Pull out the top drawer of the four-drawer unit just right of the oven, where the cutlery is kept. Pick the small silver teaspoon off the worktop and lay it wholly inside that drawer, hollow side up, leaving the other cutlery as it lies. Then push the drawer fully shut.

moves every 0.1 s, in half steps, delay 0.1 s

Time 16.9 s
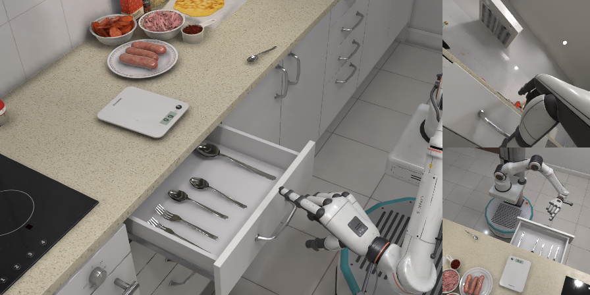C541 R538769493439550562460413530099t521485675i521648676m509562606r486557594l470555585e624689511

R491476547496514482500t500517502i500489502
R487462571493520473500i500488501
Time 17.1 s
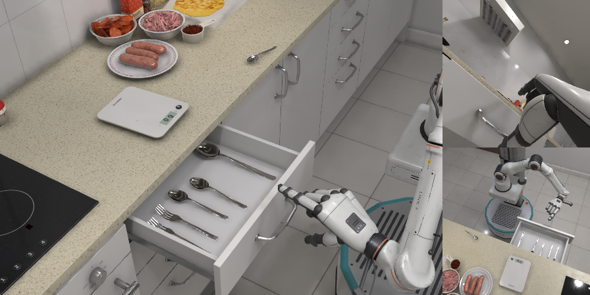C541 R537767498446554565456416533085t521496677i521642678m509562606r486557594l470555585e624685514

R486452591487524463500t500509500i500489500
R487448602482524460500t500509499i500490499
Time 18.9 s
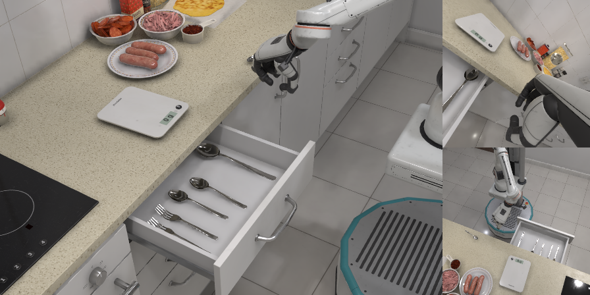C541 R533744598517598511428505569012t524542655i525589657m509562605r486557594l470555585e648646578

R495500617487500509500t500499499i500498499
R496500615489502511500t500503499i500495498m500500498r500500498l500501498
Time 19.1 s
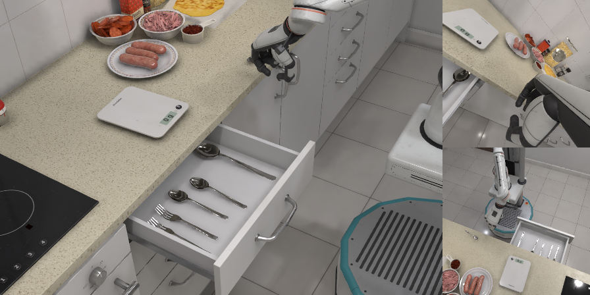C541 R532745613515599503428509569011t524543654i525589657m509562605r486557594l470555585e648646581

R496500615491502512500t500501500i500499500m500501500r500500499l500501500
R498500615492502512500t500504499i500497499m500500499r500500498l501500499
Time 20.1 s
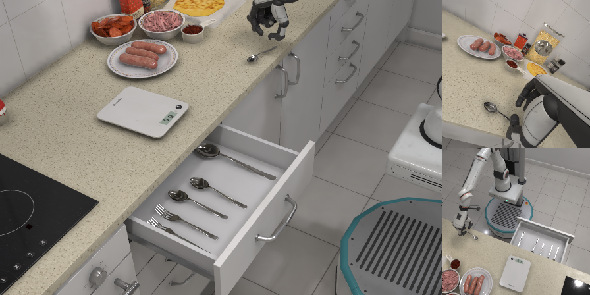C541 R530745665491599492429499570009t524545655i525589657m509562606r486557594l470556585e641648592

hold
hold
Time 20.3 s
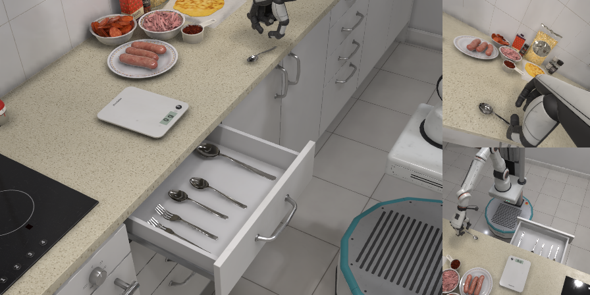C541 R530745667490599492429499570009t524545655i525589657m509562606r486557594l470556585e641648593

hold
hold
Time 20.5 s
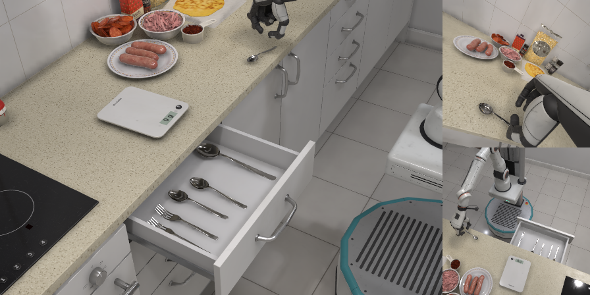C541 R530745666490599493429498570009t524545655i525589657m509562606r486557594l470556585e641648592

hold
R501502498
hold
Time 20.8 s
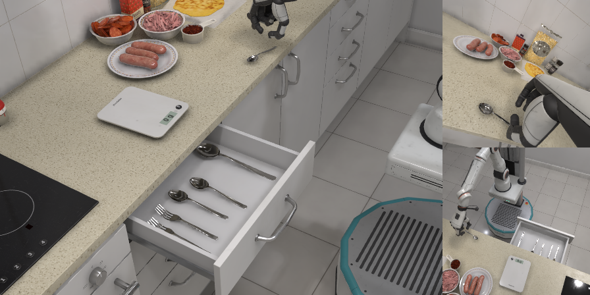C541 R530745666490599493429498570009t524545655i525589657m509562606r486557594l470556585e641648592

R502500499
hold
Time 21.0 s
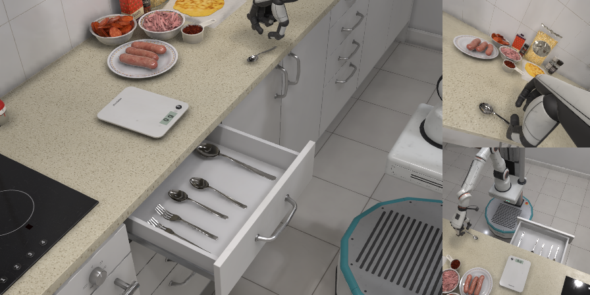C541 R530746666490599493429498570009t524545655i525589657m509562606r486557594l470556585e641648592

hold
R507514498
R514532495
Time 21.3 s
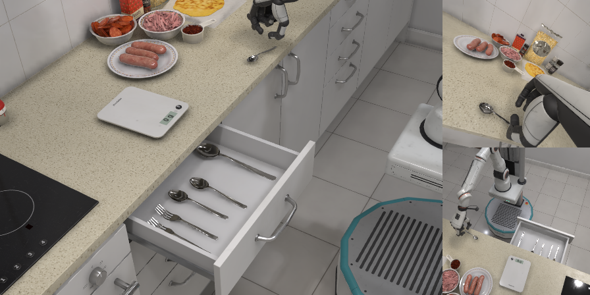C541 R530746666490599493429498570009t524545655i525589657m509562606r486557594l470556585e641648592

R514546495
R511548497
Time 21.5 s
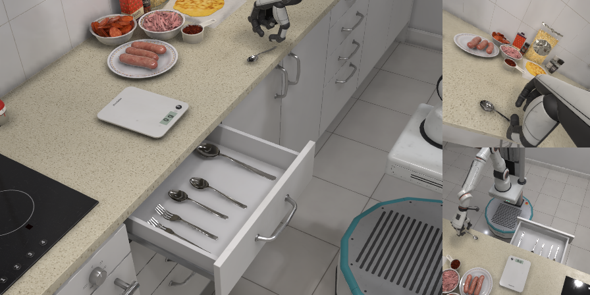C541 R531750666490599493429498570009t524545655i525589657m509562606r486557594l470556585e641648593

R507544498
R504532499
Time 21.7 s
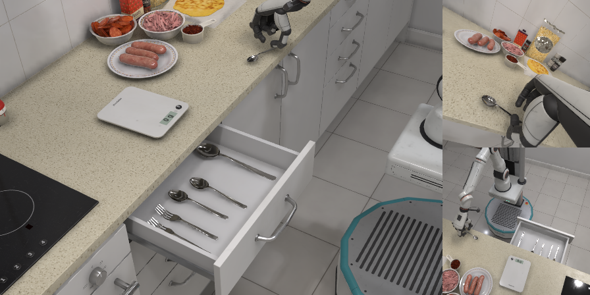C541 R532756665491599493429498570009t524545655i525589657m509562606r486557594l470556585e639648594

R502520499
R502514499
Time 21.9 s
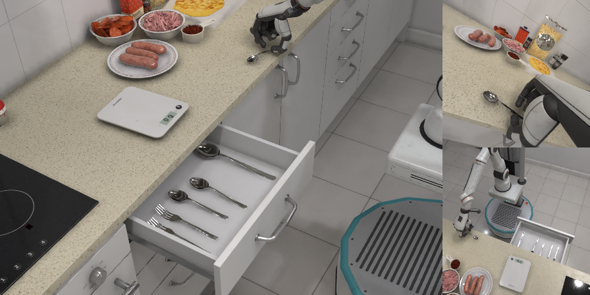C541 R532759665490599493429498570009t524545655i525589657m509562606r486557594l470556585e639649594

hold
hold
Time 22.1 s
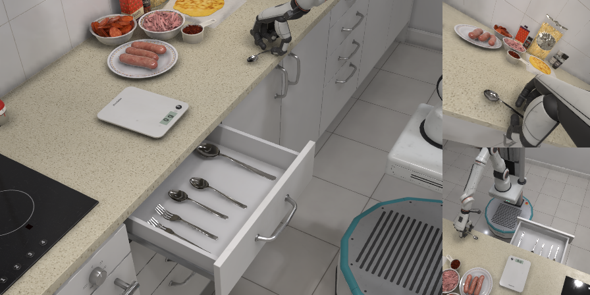C541 R532760665490599493429498570009t524545654i525589657m509562606r486557594l470556585e639649595

Rt500502501i500497500
Rt500504501i500495500
R500502500i500495500
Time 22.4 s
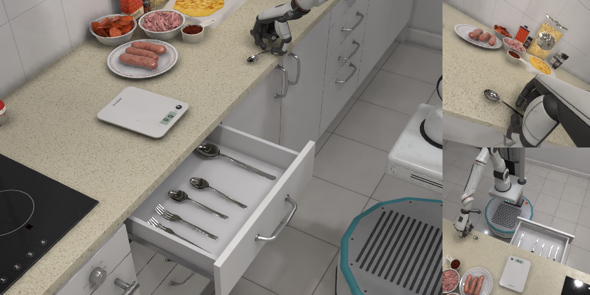C541 R532760665490599493429498570007t524546654i525588657m509561606r486557594l470556585e639649595

Rt500503500i500495500
Rt500502500i501495500
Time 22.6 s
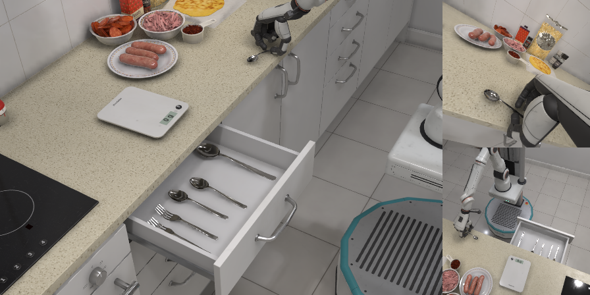C541 R532760665490599493429498570003t524549654i525585657m509561606r486557594l470556585e639649595

Rt500502500i501495500
Rt500503500i501495500
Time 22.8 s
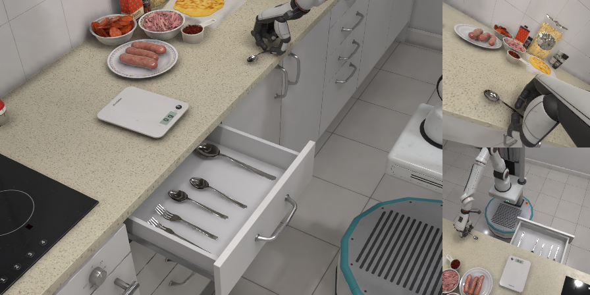C541 R532760665490599493429498570000t524550654i526582657m509561606r486557594l470556585e638649595

Rt500503500i500495500
Rt500503500i500495500
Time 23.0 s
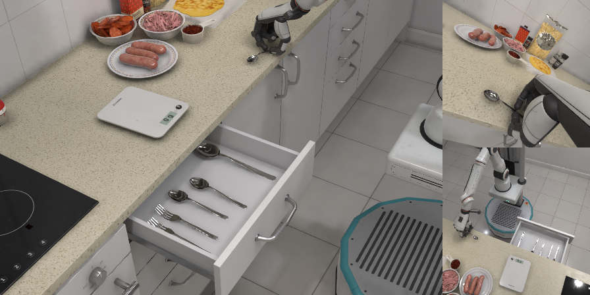C541 R532760665490599493429498570000t524552654i526579657m509561606r486557594l470556585e638649595

Rt500503500i500496500
Rt500501499i500498498m500500499
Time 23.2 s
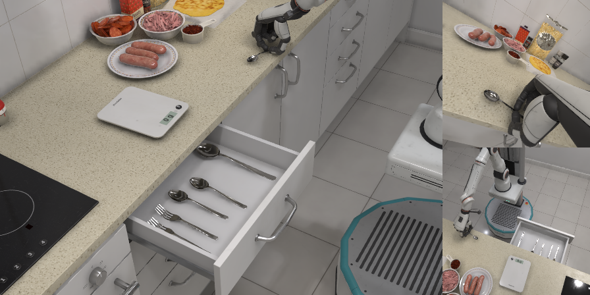C541 R532760665490599493429498570000t524553654i526577657m509561606r486557594l470556585e638649595

Rt500502499i500497498m500500497r500500498l501500498
Rt501504498i501496498m500500496r500501497l501500497
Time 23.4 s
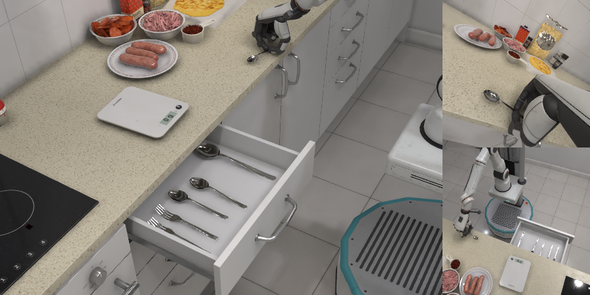C541 R532760665490599493429498570000t524553654i526576656m509561604r486557593l470556584e638649595

Rr500501496
Rm500500497l500501498
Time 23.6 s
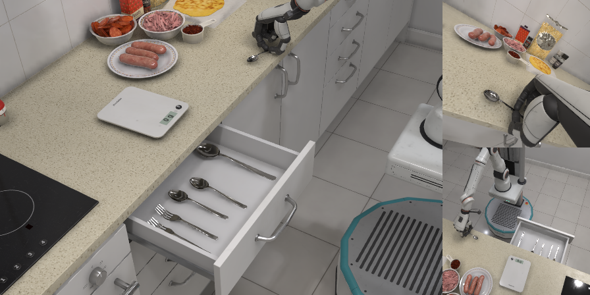C541 R532760665490599493429498570000t525553654i527576656m509561602r486558591l470556582e638649595

R502502499
R502500499
R502492499
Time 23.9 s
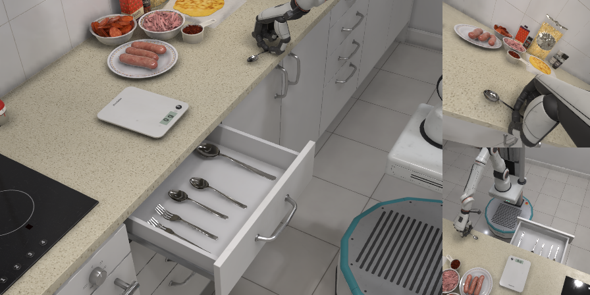C541 R532760665490599493429498570000t525553654i527576656m509562600r486558590l470557581e639649595

R502482499
R502468501
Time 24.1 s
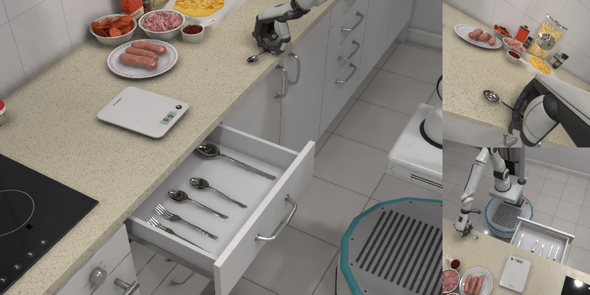C541 R532759665490599493429498570000t525554654i527575656m509562600r486558589l470557581e639648594

R502456501
R502450501
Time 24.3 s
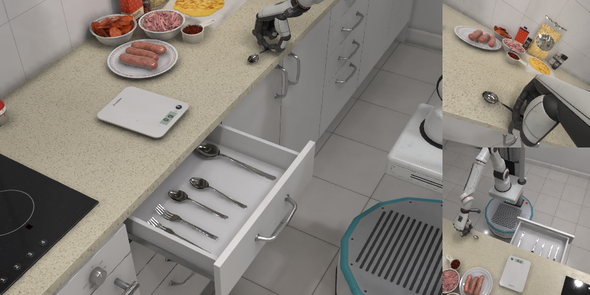C541 R532755665490599493429498570000t525554654i527575656m509561600r486558589l470557581e641648593

R502458499
R502474499
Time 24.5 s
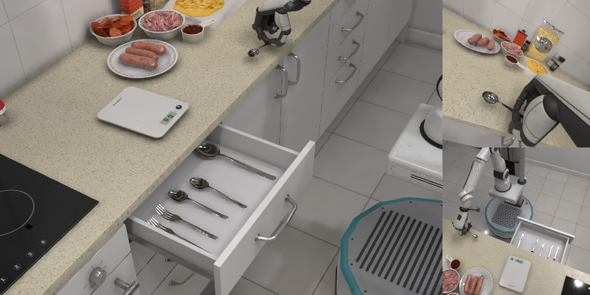C541 R532751665490599493429498571000t525554654i527575656m509561600r486558589l470557581e641648592

hold
hold
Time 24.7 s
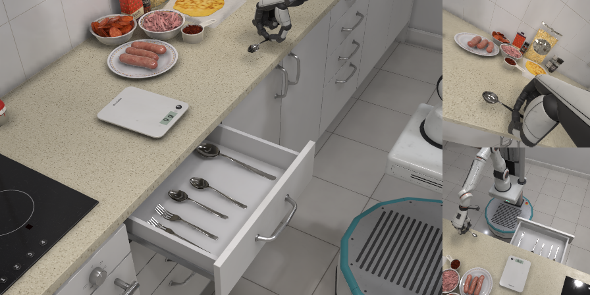C541 R532748665490599493429498570000t525554654i527575656m509561600r486558589l470557581e642647592

hold
R496496476501490498500
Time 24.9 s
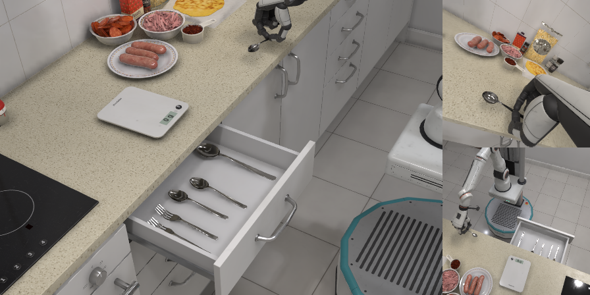C541 R532748665490599493429498570000t525554654i527575656m509561600r486558589l470557581e642647592

R489494447502478494500
R485492419505468491500
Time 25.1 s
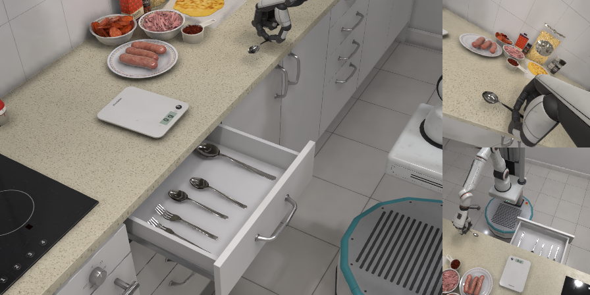C541 R531748660493599493424499564000t525554654i527575656m509561600r486558589l470557581e643647590

R481492404505460491500
R479494393505454491500
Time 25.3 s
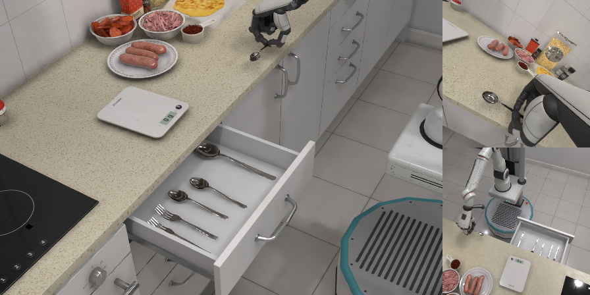C541 R530747650498600495415501553000t525554654i527575656m509561600r486558589l470557581e644647588

R478500390503452490500
R475504392500452492500
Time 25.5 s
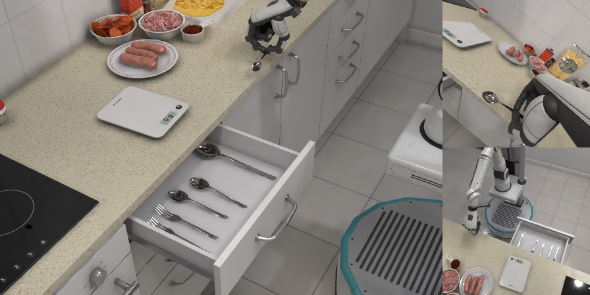C541 R527747638502600497407503536000t525554654i527575656m509561600r486558589l470557581e645646587

R473508393500452494500
R474514391500452494500
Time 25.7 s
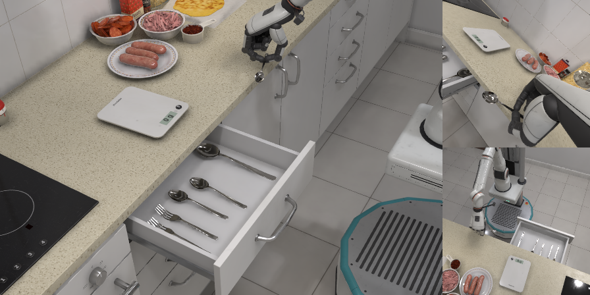C541 R525748626506600499402506519000t525554654i527575656m509561600r486558589l470557581e644647586

R471518393499450496500
R469520392499450496500
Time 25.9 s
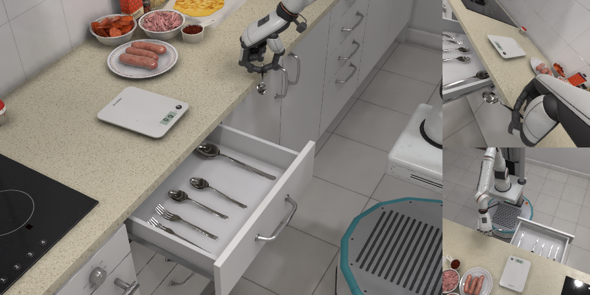C541 R522750615508600501400508501000t525554654i527575656m509561600r486558589l470557581e641647586

R469522394499448496500
R471526395501446498500
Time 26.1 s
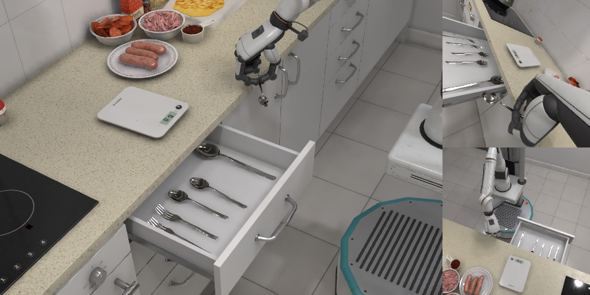C541 R519753603510599504402510481000t525554654i527575656m509561600r486558589l470557581e637648586

R472526395500446500500
R472526397500448500500
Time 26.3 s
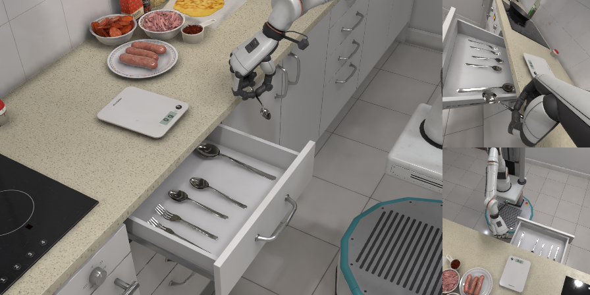C541 R516756592509599507408511462000t525554654i527575656m509561600r486558589l470557581e632649585

R472530397500446500500
R471536399498446499500
